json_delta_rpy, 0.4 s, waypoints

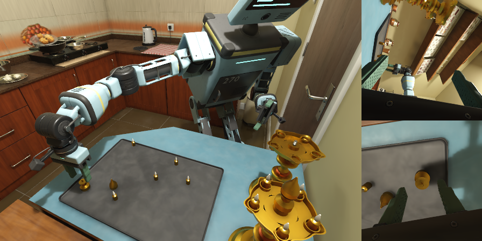R 341 -802 74, 1 1 -100, -63 -77 -2, 53. L 348 -37 122, 53 -82 21, 2 26 97, 110. Base. Camera 858 -633 578, -77 31 -56, 38 93 -1

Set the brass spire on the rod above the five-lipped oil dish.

{"right": {"position": {"x": 1.5, "y": -1.1, "z": -58.2}, "rotation": {"roll": -0.3, "pitch": 0.1, "yaw": 0.0}}, "left": {"position": {"x": -0.1, "y": 0.1, "z": 0.0}}, "base": {"forward": -0.1, "left": 0.0, "turn_left": 0.0}}
